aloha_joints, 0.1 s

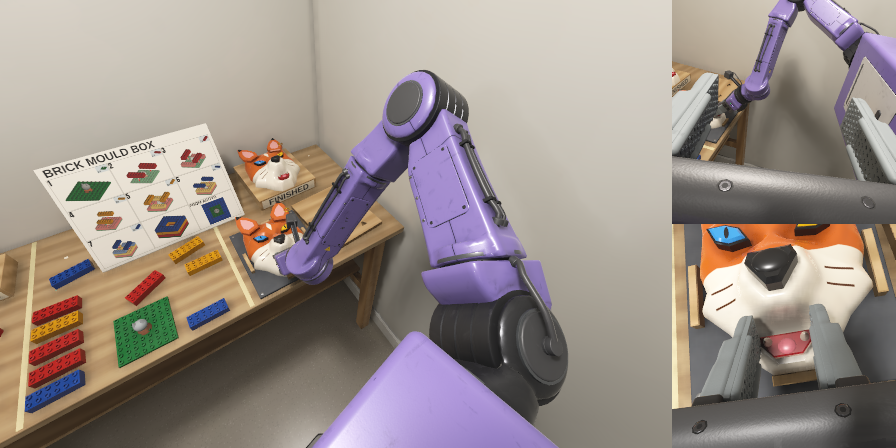R joints 122 35 16 122 6 59 120, 522 -283 75, 69 -16 -70, -22 -98 1, 39. L joints 146 106 64 121 143 90 -84, 331 259 508, 0 -100 -7, -100 0 -1, 94. Torso joints 805. Base. Head -45 48. Camera 106 -55 700, 48 -47 -74, -70 -71 0
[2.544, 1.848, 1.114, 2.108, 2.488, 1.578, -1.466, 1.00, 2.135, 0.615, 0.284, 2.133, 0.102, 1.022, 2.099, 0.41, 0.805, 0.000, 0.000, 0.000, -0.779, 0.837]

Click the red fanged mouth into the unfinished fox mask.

[2.543, 1.847, 1.112, 2.108, 2.488, 1.579, -1.469, 1.00, 2.095, 0.605, 0.291, 2.112, 0.077, 1.030, 2.119, 0.31, 0.806, 0.000, 0.000, 0.000, -0.778, 0.837]
